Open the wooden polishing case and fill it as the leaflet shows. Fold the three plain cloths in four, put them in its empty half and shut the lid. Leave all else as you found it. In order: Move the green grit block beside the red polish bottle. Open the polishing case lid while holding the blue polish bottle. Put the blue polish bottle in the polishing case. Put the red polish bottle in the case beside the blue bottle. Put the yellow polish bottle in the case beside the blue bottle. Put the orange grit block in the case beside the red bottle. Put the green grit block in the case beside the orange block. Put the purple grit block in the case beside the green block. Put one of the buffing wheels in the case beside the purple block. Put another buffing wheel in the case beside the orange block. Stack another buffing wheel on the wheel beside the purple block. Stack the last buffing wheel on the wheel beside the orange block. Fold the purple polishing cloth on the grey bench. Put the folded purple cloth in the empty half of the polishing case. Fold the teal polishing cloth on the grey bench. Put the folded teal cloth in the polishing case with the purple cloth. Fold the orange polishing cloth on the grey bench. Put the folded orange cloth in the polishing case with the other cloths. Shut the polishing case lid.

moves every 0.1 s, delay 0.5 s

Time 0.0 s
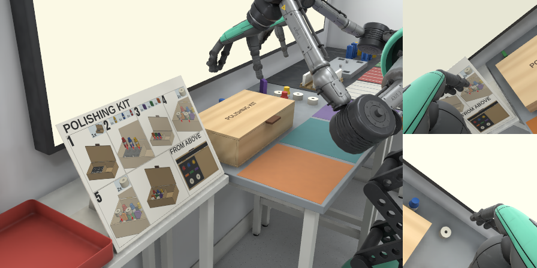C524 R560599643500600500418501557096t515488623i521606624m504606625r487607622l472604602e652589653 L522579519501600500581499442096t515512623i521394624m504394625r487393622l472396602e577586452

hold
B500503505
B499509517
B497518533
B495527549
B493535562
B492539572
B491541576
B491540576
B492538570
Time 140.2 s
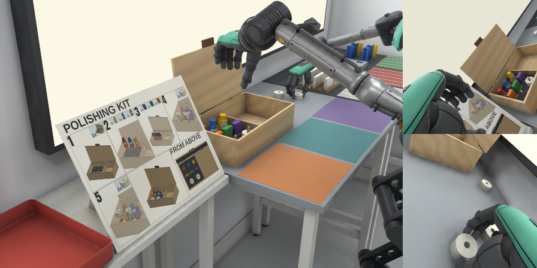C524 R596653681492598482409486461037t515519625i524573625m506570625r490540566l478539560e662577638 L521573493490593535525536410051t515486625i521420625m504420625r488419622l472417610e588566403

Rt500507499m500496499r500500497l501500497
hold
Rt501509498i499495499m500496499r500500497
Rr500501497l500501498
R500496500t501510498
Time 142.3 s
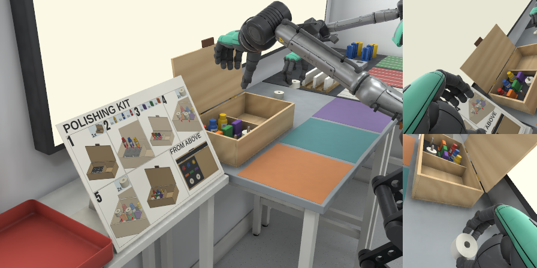C524 R584629652493598482410487459033t515522624i524572625m506570625r490543556l478542551e678561636 L521573493490593535525536410051t515486625i521420625m504420625r488419622l472417610e588566403

R470497452
R469498453
R469499452499499500500
R468499452
R468499452
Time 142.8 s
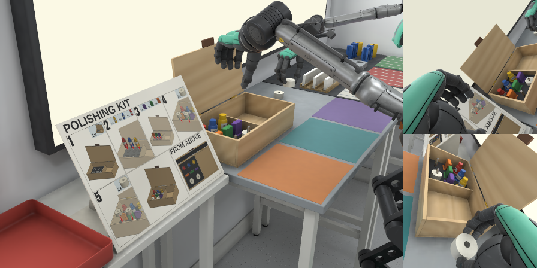C524 R573623629494598482411486457033t515522624i524572625m506570625r490543556l478542551e676560636 L521573493490593535525536410051t515486625i521420625m504420625r488419622l472417610e588566403

R469499452
R469498452500499501500
R469498452
R469499452e456524491
R469499453
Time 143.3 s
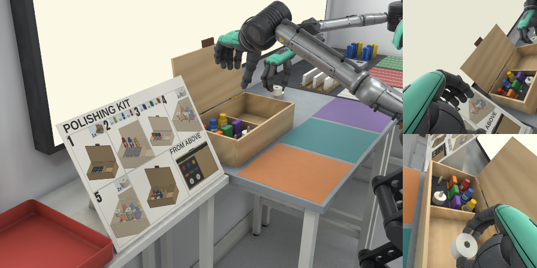C524 R559622608494598482411486456033t515522624i524572625m506570625r490543556l478542551e663571639 L521573493490593535525536410051t515486625i521420625m504420625r488419622l472417610e588566403

R469499453501499500500
R472501456
R476505461
R479508467
R482510470
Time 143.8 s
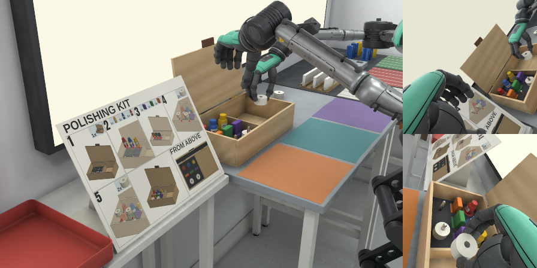C524 R542622581494598482412486455033t515522624i524572625m506570625r490543556l478542551e642585636 L521573493490593535525536410051t515486625i521420625m504420625r488419622l472417610e588566403

R484511474
R487512479
R491513485
R495513492
R498512497
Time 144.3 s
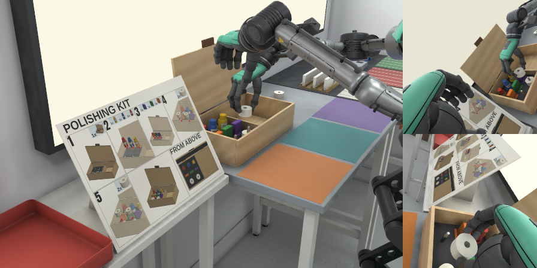C524 R529625562494598482412487454033t515522624i524572625m506570625r490543556l478542551e624593626 L521573493490593535525536410051t515486625i521420625m504420625r488419622l472417610e588566403

R499510500
R500506500
hold
hold
hold
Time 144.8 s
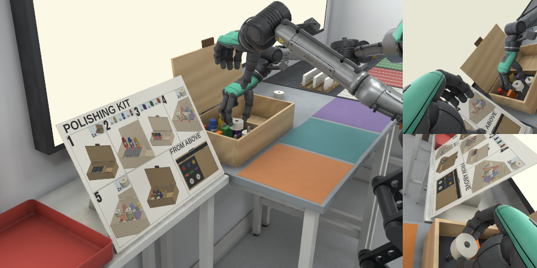C524 R525631556494598482412486454033t515522624i524572625m506570625r490543556l478542551e619596622 L521573493490593535525536410051t515486625i521420625m504420625r488419622l472417610e588566403

R500500500
R500502500500500501500
R500503500
R501504501
R500504501
R500505500
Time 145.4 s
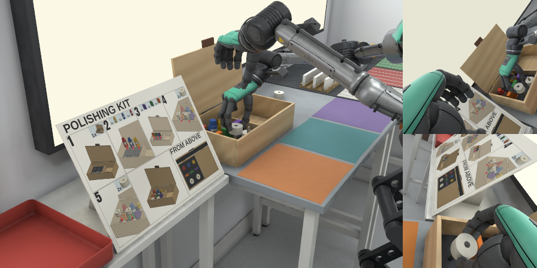C524 R525633556494598482412486454033t515522624i524572625m506570625r490543556l478542551e619597622 L521573493490593535525536410051t515486625i521420625m504420625r488419622l472417610e588566403

R500504500
R500504500
R500504500e501498501
R500505500
R500503501
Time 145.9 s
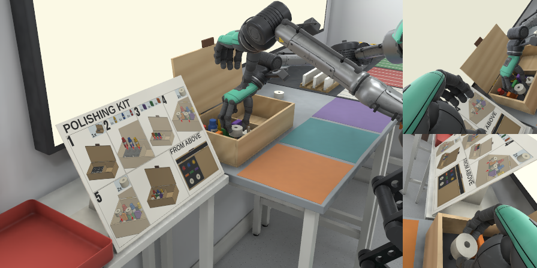C524 R525635556493598482413485454033t515522624i524572625m506570625r490543556l478542551e620598621 L521573493490593535525536410051t515486625i521420625m504420625r488419622l472417610e588566403

R501503500t502511498i499493498m500495498
hold
R500501500
hold
hold
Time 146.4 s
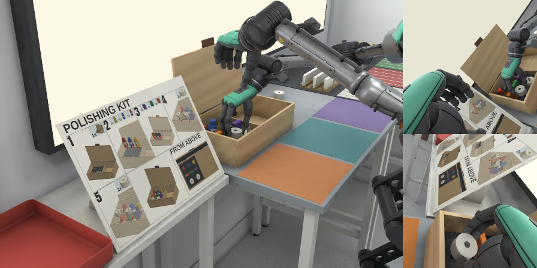C524 R525637556493598482413485454033t515522624i524572625m506570625r490543556l478542551e620598622 L521573493490593535525536410051t515486625i521420625m504420625r488419622l472417610e588566403

hold
R500501500
R500502500
R501505500
R501507500
R500508500
R500508500
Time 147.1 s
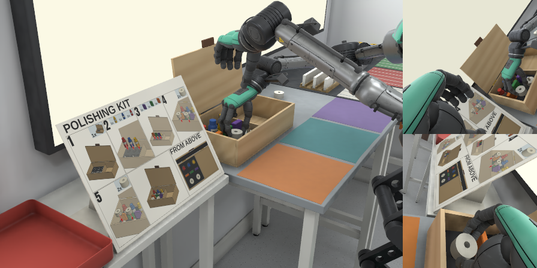C524 R525638556493598482413485454033t515522624i524571625m506569625r490543556l478542551e620598621 L521573493490593535525536410051t515486625i521420625m504420625r488419622l472417610e588566403

R500507500
R501507500
R500507500
R500507500t500512498
R500506500
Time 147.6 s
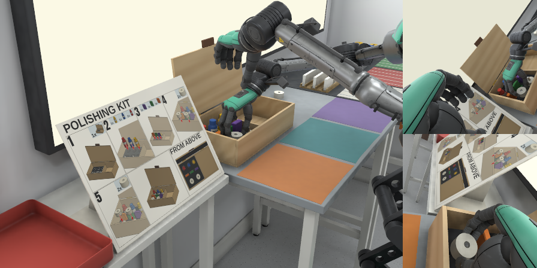C524 R525641556493598482413485454033t516522624i524571625m506569625r490543556l478542551e620599621 L521573493490593535525536410051t515486625i521420625m504420625r488419622l472417610e588566403

R501505500
hold
hold
hold
Rt500506499i499497500m500498500
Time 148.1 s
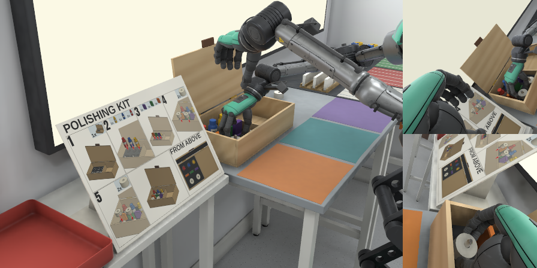C524 R525644556493598482413485454033t515522624i524571625m506569625r490543556l478542551e621600621 L521573493490593535525536410051t515486625i521420625m504420625r488419622l472417610e588566403

Rt500499500i500499500m500499500
Ri500501500m500501500
Rt500498500i500501500m500501500
Rt500498500i500502500m500502500
Rt500497500i500503500m500503500
Rt500496500i500504500m500504500
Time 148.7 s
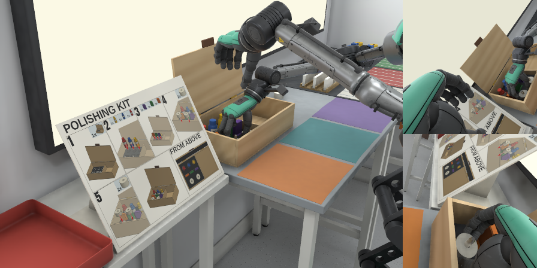C524 R525645556493598482412485454034t515522625i524572625m506570625r490543556l478542551e621601620 L521573493490593535525536410051t515486625i521420625m504420625r488419622l472417610e588566403

Ri500502500m500504500r500499502l500499501
Rr500500504l501497503
Rm500502500r500499504l501498505
Rt500501500r500498506
Rr500498505l500500503
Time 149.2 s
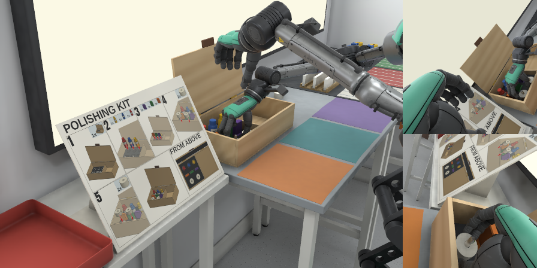C524 R525645556493598482412485454041t515518625i524576625m506573625r490543556l478542551e621601621 L521573493490593535525536410051t515486625i521420625m504420625r488419622l472417610e588566403

Rr500499504l500501503
Rl500500503
Rr500500502l500500502
R500499500
R500496500l501500501
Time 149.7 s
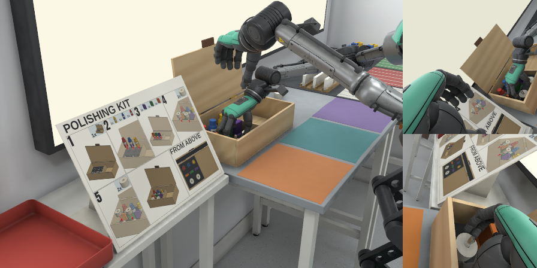C524 R525645556493598482413485454045t515517625i524576625m506577625r490541563l479539556e621601621 L521573493490593535525536410051t515486625i521420625m504420625r488419622l472417610e588566403

R500492500
R500487500
R500483501t500499500i500501500m500501500
R501476502
R502471503t500498500i500502500
R502468504m500501500
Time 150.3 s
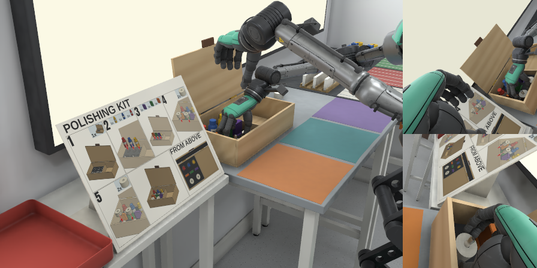C524 R525644556493598482413485454044t515517625i524576625m506577625r490540566l479539559e621600621 L521573493490593535525536410051t515486625i521420625m504420625r488419622l472417610e588566403

R504469508m500501500
R510475520500501500500
R516485534501502500500t500499500i500501500m500501500
R521493546501503499500e533484523
R524497551501503499500t500498500m500501500
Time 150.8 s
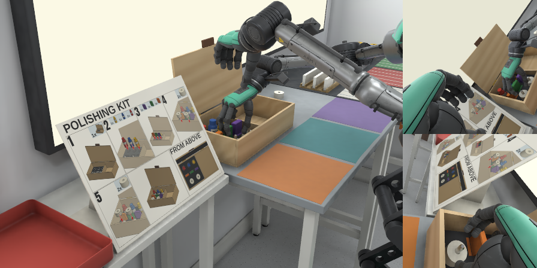C524 R525632557493598482412485454047t515516625i524578625m506578625r490541566l479539559e620596622 L521573493490593535525536410051t515486625i521420625m504420625r488419622l472417610e588566403

R525498553502504499500m500501500
R526500553502504499500i500501500m500502500
R526499553502504498500m500501500
R525499554502503499500t500499500i500502500m500501500
R525498554502503499500
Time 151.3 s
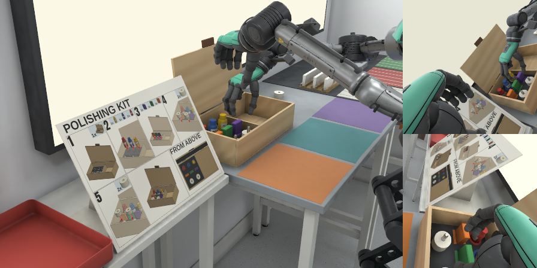C524 R533625574493598484411486457049t515515625i524579625m506579625r490541566l479539559e632589631 L521573493490593535525536410051t515486625i521420625m504420625r488419622l472417610e588566403

R525500554502504499500t500499500m500501500
R525499553502504499500
R525499553502504499500t500498500i499501500m500501500
R525498554502504498500m500501500
R525499554502504498500i500501500m500501500
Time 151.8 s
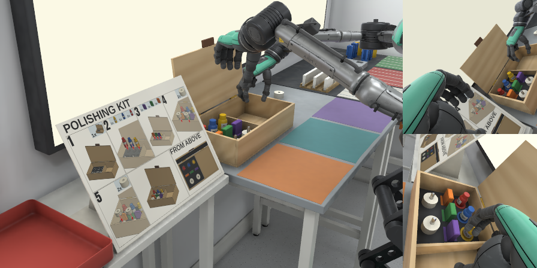C524 R546624601493599488408489462052t515513625i524581625m506580625r490541566l479539559e652580638 L521573493490593535525536410051t515486625i521420625m504420625r488419622l472417610e588566403

R524501553502504499500
R522504553502504499500
R519508552502504499500
R516511552502504499500
R514513552502505499500
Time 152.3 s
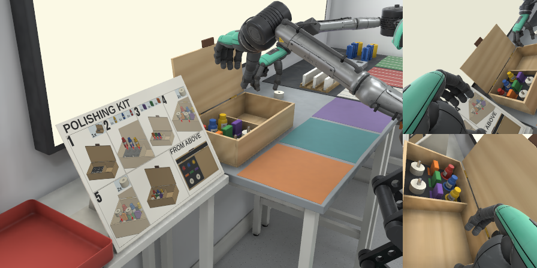C524 R557624625494599491406491468055t515512625i523582625m506582625r490541566l479539559e667568639 L521573493490593535525536410051t515486625i521420625m504420625r488419622l472417610e588566403

R513514552503505498500
R513514551503505498500
R514514550503505499500
R513515546502504499500
R512516541502503499500
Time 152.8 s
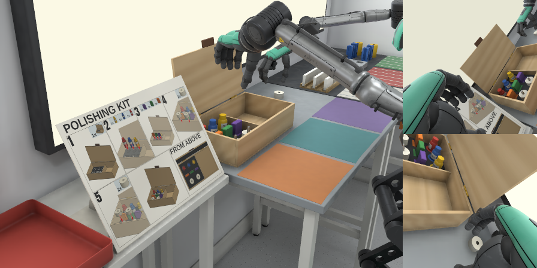C524 R567627651494600495404493474056t515511625i524582625m506582625r490541566l479539559e670565638 L521573493490593535525536410051t515486625i521420625m504420625r488419622l472417610e588566403

R510519531
R510520523501501500500
R508519515
R506513511
R503507505
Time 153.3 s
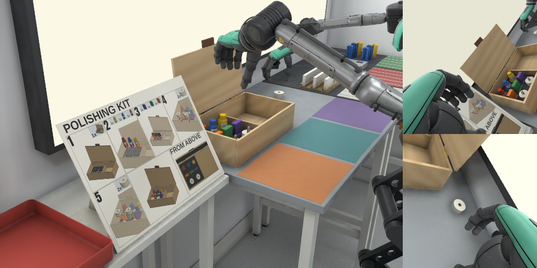C524 R574635676496600498402496482056t515511625i524582625m506582625r490541566l479539559e665570639 L521573493490593535525536410051t515486625i521420625m504420625r488419622l472417610e588566403

hold
hold
hold
R500502500
R499506500
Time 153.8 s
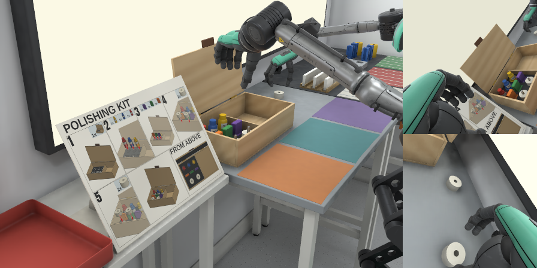C524 R578643686496600499402496483056t515511625i524582625m506582625r490541566l479539559e662575639 L521573493490593535525536410051t515486625i521420625m504420625r488419622l472417610e588566403

R499510500
R500512500
R500513500
R500512500t500501500
R500510499
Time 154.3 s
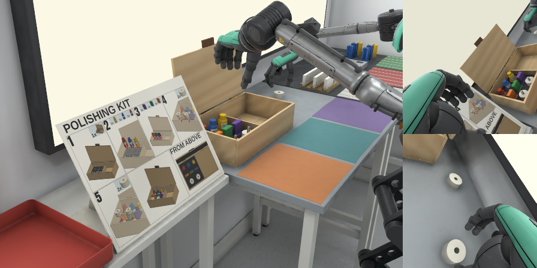C524 R578645686496600500402496483056t515511625i524582625m506582625r490541566l479539559e662575639 L521573493490593535525536410051t515486625i521420625m504420625r488419622l472417610e588566403

R500509500i500499500
R500507500m500499500
R500505500
hold
R500501500
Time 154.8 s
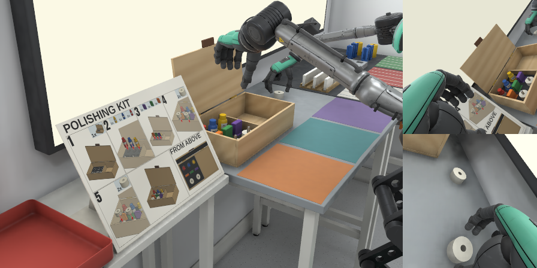C524 R578651686496600499402496483055t515512625i524582625m506582625r490541566l479539559e660578638 L521573493490593535525536410051t515486625i521420625m504420625r488419622l472417610e588566403

hold
Rt500505500i500495500m500495500
hold
Ri500495500m500495500
Rt500504500i500495500m500495500
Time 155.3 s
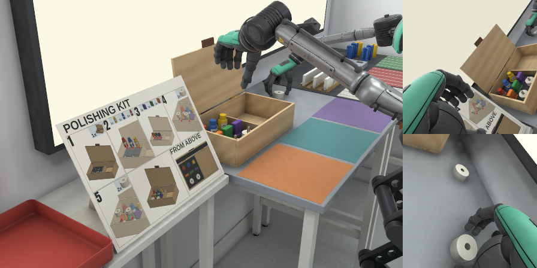C524 R578653686497600500402496483054t515512625i524581625m506581625r490541566l479539559e659579638 L521573493490593535525536410051t515486625i521420625m504420625r488419622l472417610e588566403

Rt500504500i500495500m500495500
Rt500504500i500495500m500495500
Rt500505500i500496500m500495500
Rt500505500i500496500m500495500
Rt500500499i500501500m500495500
Rt500504499i499499500m500499500
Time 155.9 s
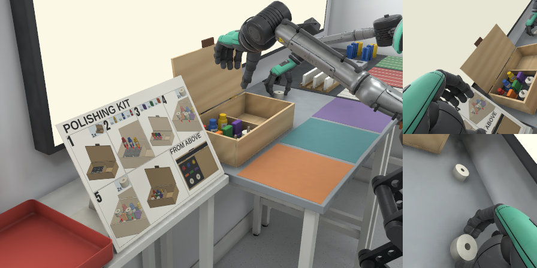C524 R578653686496600500402496483040t515518625i524573625m506573625r490541566l479539559e659579638 L521573493490593535525536410051t515486625i521420625m504420625r488419622l472417610e588566403

Rt501509498i499497499m500498499r500500498l500500499
Rt501511498i499496499r500500497l500500497
Rt501508499
Rt500508499m500497499r500500497
Rm500496499r500500497l501501498
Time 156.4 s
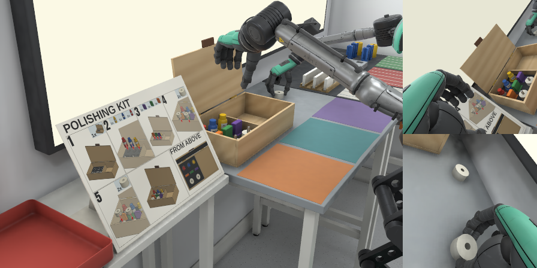C524 R578653686496600500402496483035t515519624i524571625m506569626r490541566l479539559e659579638 L521573493490593535525536410051t515486625i521420625m504420625r488419622l472417610e588566403

Rl501501498
Rr500500497l501501498
R500499500t501509498i500495499l500500498
R501494499m500496498r500501497l500500498
R501487498l500500498
R501479496r500501498l500501498
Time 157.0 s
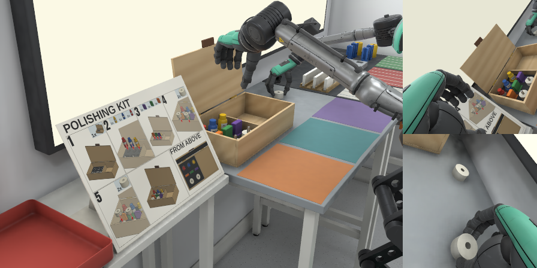C524 R578653686497600500402496483034t515522624i523571625m506570625r490540561l479540556e659579638 L521573493490593535525536410051t515486625i521420625m504420625r488419622l472417610e588566403

R501473494t501510499r500501498
R500472485500498500500
R499473474500496500500m500495499r499501499l500501499
R497476462500494500500t501510498r499501499
R496478454500493500500i499495499e520480497
